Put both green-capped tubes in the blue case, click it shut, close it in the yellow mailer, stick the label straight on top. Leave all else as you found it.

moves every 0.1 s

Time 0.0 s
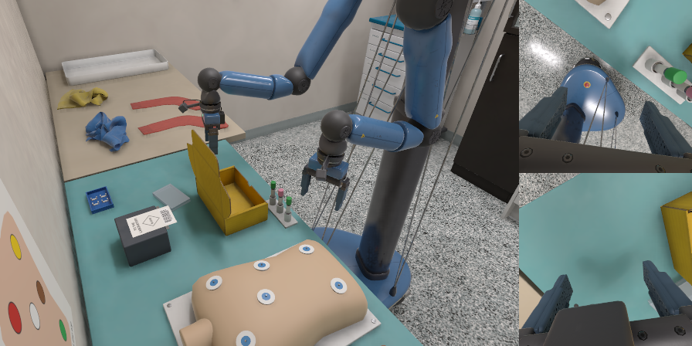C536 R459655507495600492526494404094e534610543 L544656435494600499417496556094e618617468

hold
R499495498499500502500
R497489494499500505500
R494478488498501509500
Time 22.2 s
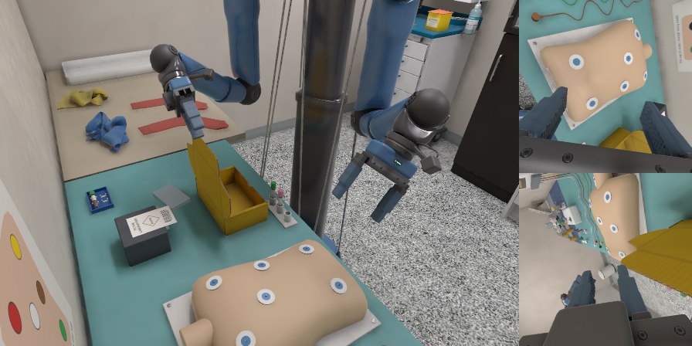C536 R466600433544552426486585551032e490610523 L549615381446577466417445506094e579610469

R527501504506509485500
R526504505507509486500
R525507506508509487500
R524510507509508487500
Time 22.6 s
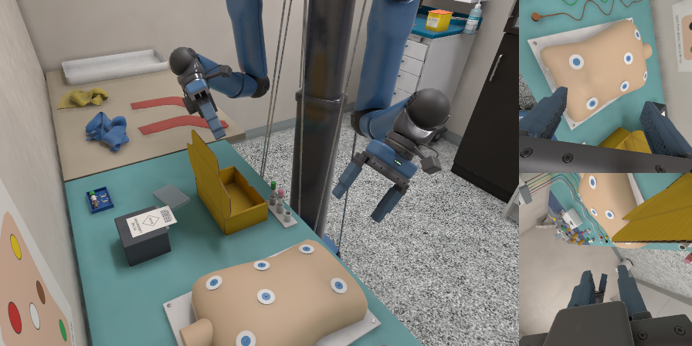C536 R478603435544551426512578561032e498608533 L549614381446577466417445506094e579610469

R522515509509508487500
R521518509509508487500
R521520510510508487500
R520522511510508488500
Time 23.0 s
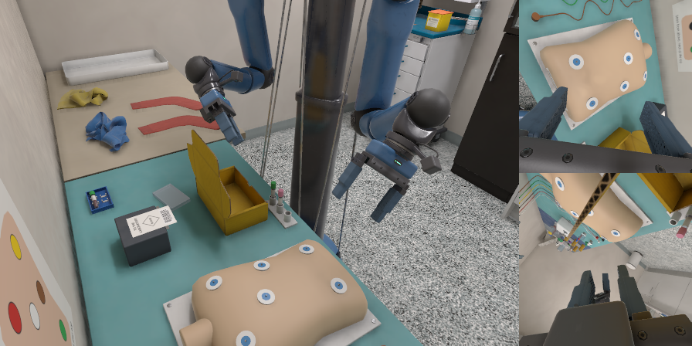C536 R488611439545553428535564569032e502604544 L549614381446577466417445506094e579610469

R518525512510508488500
R518526513510508487500
R518527514510508488500
R517529514511508488500
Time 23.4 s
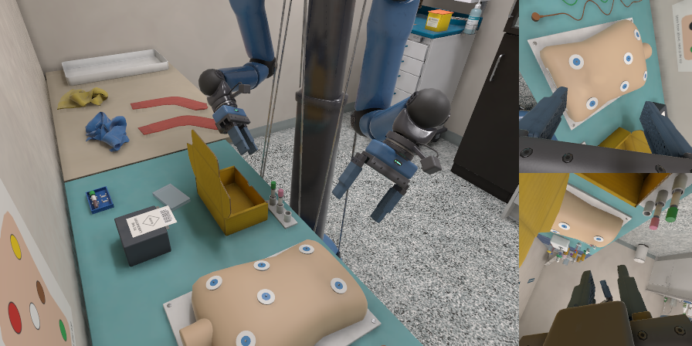C536 R496623445547556431554544572032e505599555 L549614381446577466417445506094e579610469

R515529515510509488500
R514528515510509488500
R514529516510509487500
R514529517509509488500
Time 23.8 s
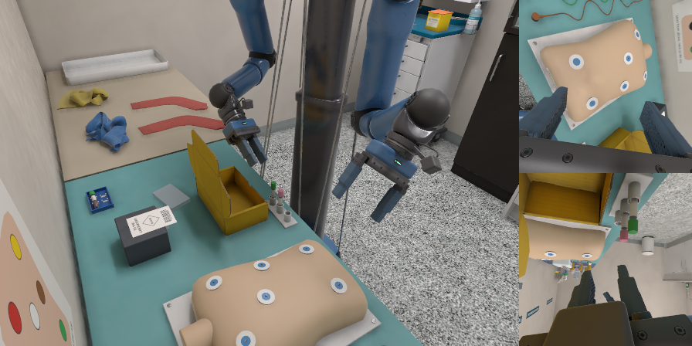C536 R502637452548557434570520568032e504595564 L549614381446577466417445506094e579610469

R513529519509509489500
R510527519509509490500
R507520515508507492500
R505513509505505494500
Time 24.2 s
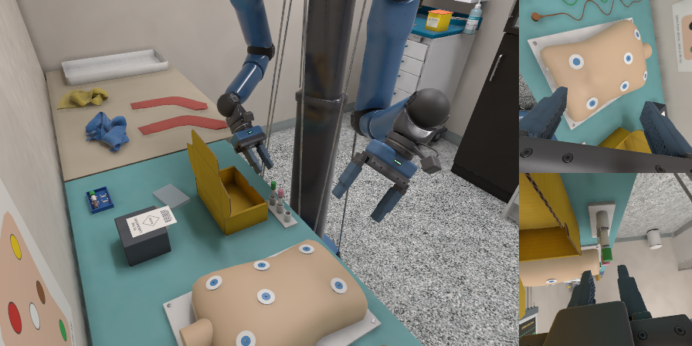C536 R506646459548559435579503561032e503591570 L549614381446577466417445506094e579610469

R503507504
hold
hold
hold
hold
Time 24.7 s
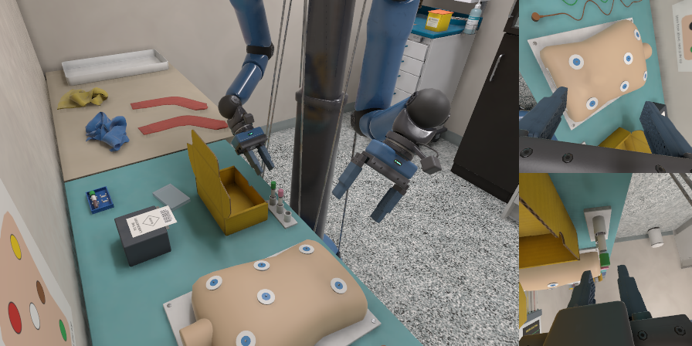C536 R507648460548559435580500560032e502590571 L549614381446577466417445506094e579610469

R501503498
R503507496
R505511492
R507514490501500500500
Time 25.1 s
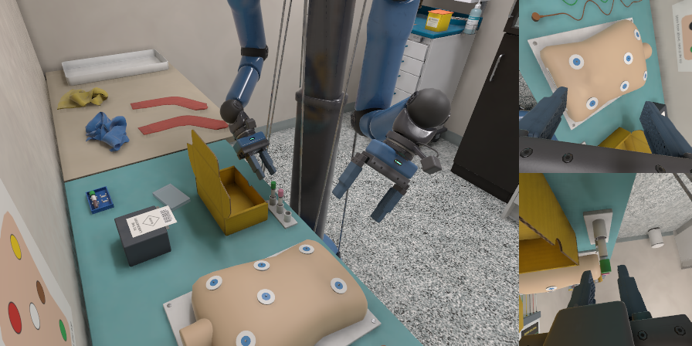C536 R508651458548559435580500560032e497592570 L549614381446577466417445506094e579610469

R507514490
R506512491
R505509493
R504505496
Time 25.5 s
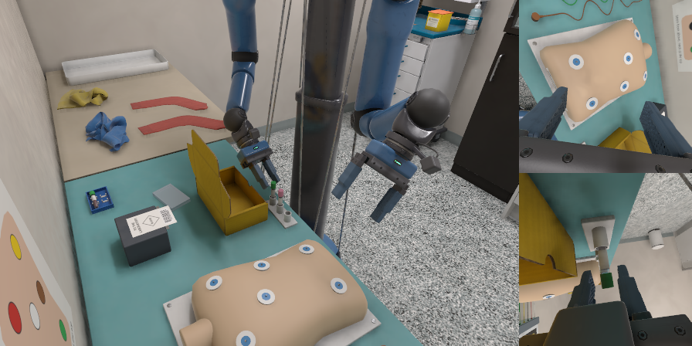C536 R511657454548559435580500560032e488595567 L549614381446577466417445506094e579610469

R502502498
hold
hold
R500500500500500500479
hold
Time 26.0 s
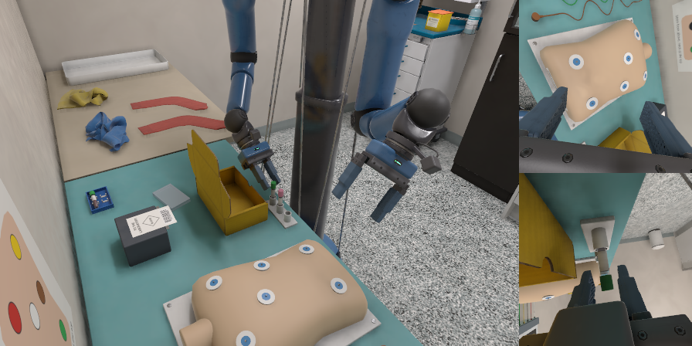C536 R511657454548559435580500560032e487595567 L549614381446577466417445506094e579610469

hold
hold
hold
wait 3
R500494500
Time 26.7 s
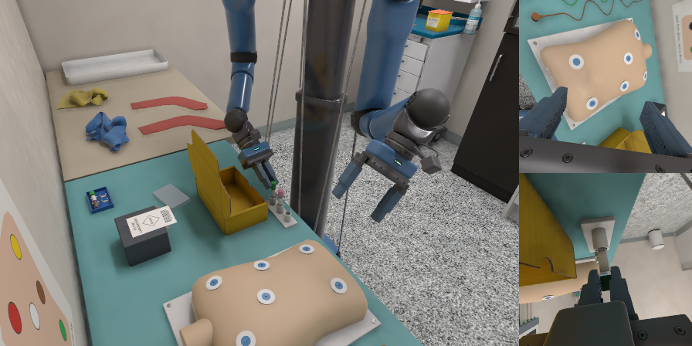C536 R511657454548559435580500560015e487595567 L549614381446577466417445506094e579610469

R499488500
R499478501499499501500
R499470500498498502500
R496469500495496506500
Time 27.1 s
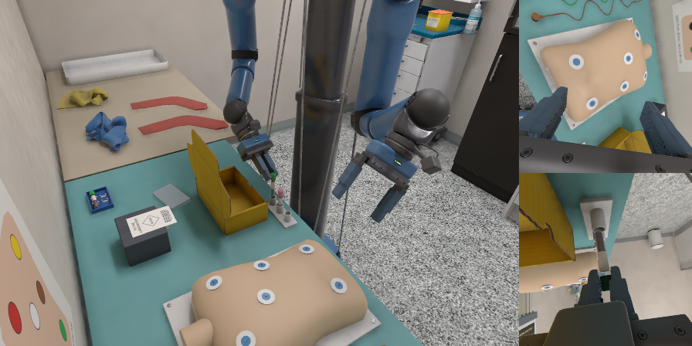C536 R511648454548559435579502561015e488594569 L549614381446577466417445506094e579610469

R494471499493494509500
R493473498491493511500
R492475497490492512500
R491476496490491512500
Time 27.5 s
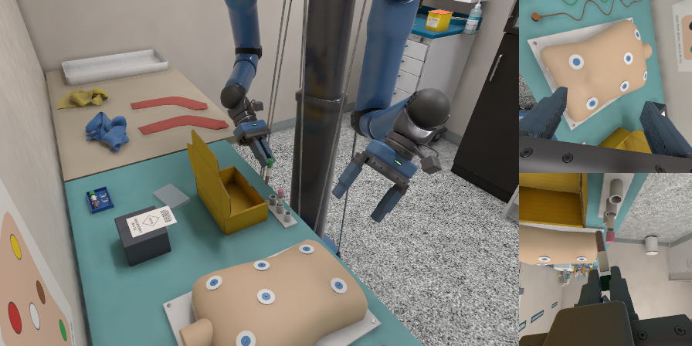C536 R508636453546558432571523567015e492592571 L549614381446577466417445506094e579610469

R492476495490491512500
R492476493490491512500
R491476491490491512500
R491476488489491512500
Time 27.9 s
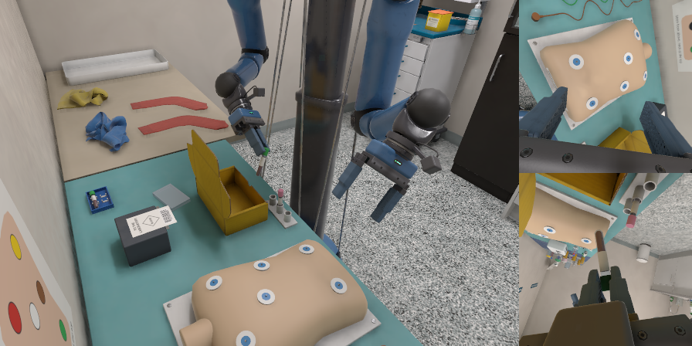C536 R504625450545556430554546571015e498593568 L549614381446577466417445506094e579610469

R491477486489491511500
R490478484489490510500
R489479482489490510500
R487480480489490510500
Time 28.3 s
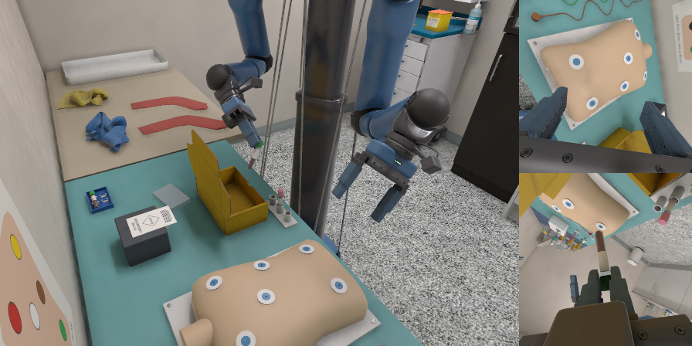C536 R499615443546551427534565568015e501598559 L549614381446577466417445506094e579610469

R486481480489490510500
R485483480489490510500
R483484481490489510500
R481486482490489510500
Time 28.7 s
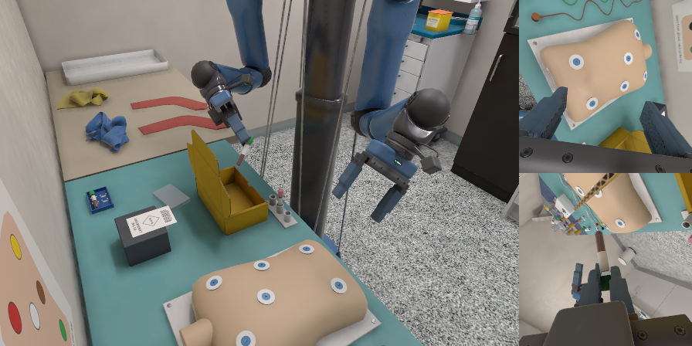C536 R494608435550547427515578560015e499605544 L549614381446577466417445506094e579610469

R479488482490490511500
R477490484491490512500
R475492485492490512500
R474494487492490512500
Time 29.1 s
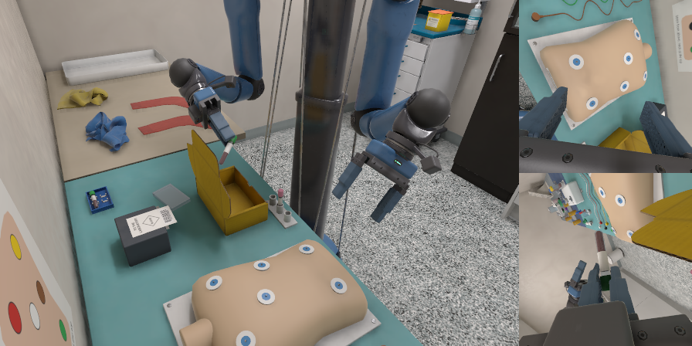C536 R482603427554545429489588547015e492609528 L549614381446577466417445506094e579610469

R472496490492490513500
R470499492492490513500
R468502494493491513500
R467506497494491514500
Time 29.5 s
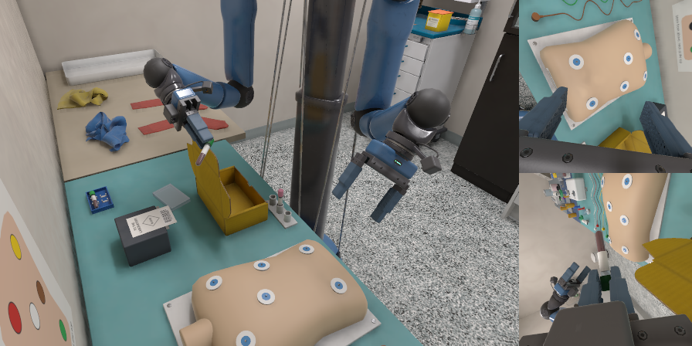C536 R471602423556547432468588534015e483610516 L549614381446577466417445506094e579610469

R466509499494491515500
R464513501494492515500
R463517504495492515500
R464522508496492516500
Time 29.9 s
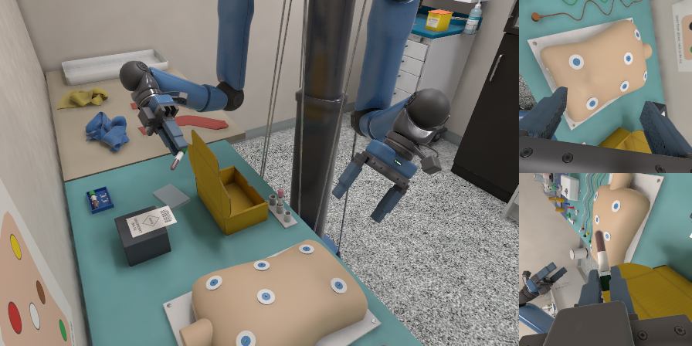C536 R453608423554554435442580518015e476609510 L549614381446577466417445506094e579610469

R464526511497492516500
R464530514498491516500
R464533516498491516500
R465535518498491516500
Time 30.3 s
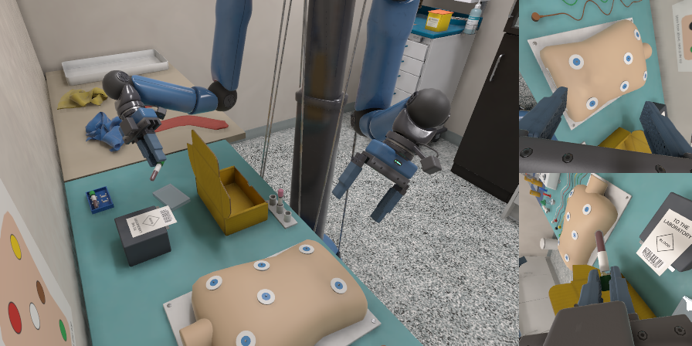C536 R437621429548563439423564505015e471609508 L549614381446577466417445506094e579610469

R466536520499491516500
R467537522500491516500
R467537523500490515500
R466535524500489515500
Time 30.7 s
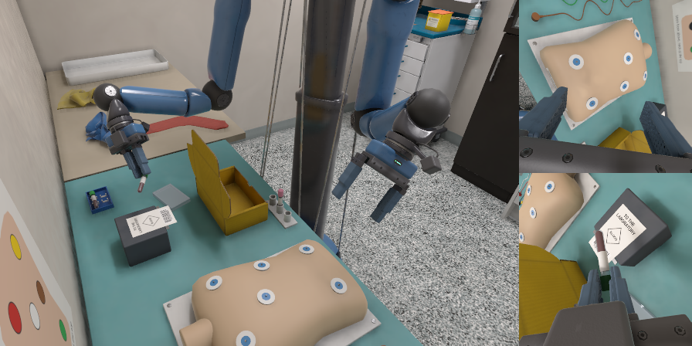C536 R421638438541572445411545492015e467608508 L549614381446577466417445506094e579610469

R465532524500488515500
R463529524501488514500
R460525524501488514500
R458520524500488514500
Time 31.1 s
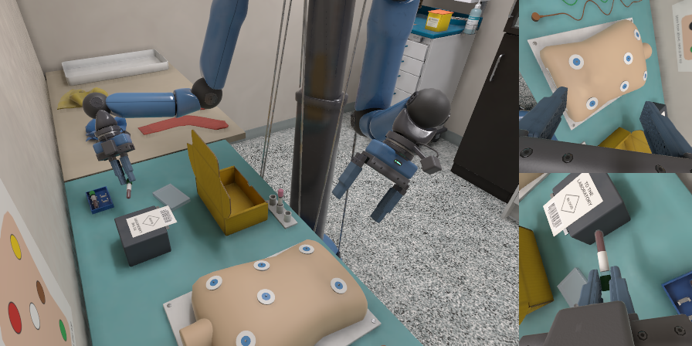C536 R405651449535580452407525475015e458606507 L549614381446577466417445506094e579610469

R456516523500487514500
R454512524500487513500
R454508524500487512500
R461508521500489511500
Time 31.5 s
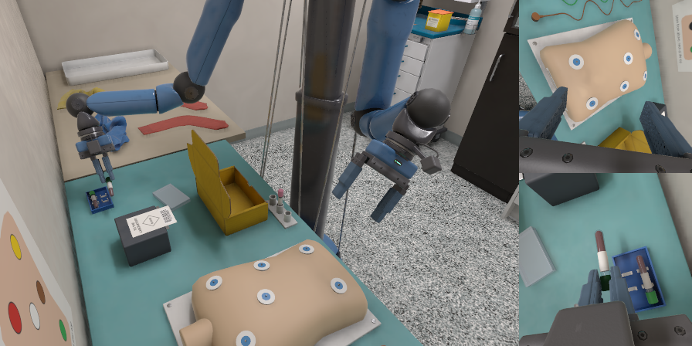C536 R384657460528586457411507456015e445600506 L549614381446577466417445506094e579610469

R470511516501492509500
R483512510501495505500
R493511504500498502500
R499506501
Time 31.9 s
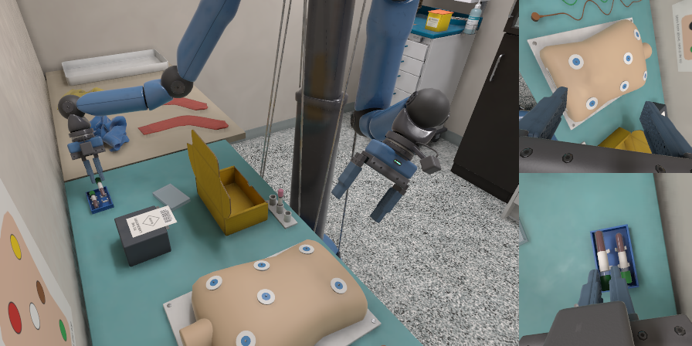C536 R376662465525588460414500448015e438596506 L549614381446577466417445506094e579610469

R500501500
hold
hold
R500504500
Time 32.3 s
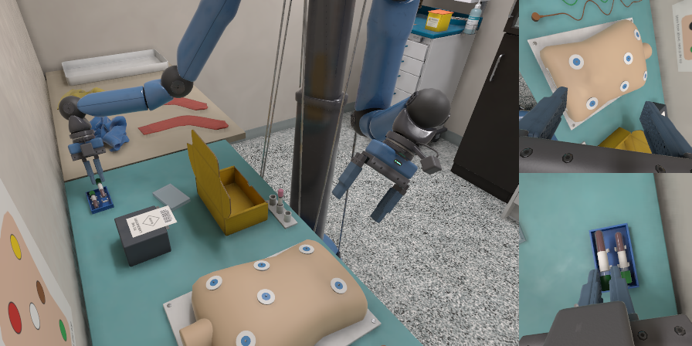C536 R375663465524588460414500449015e438596506 L549614381446577466417445506094e579610469

R500509500
R500513500
R500514500
R500511500
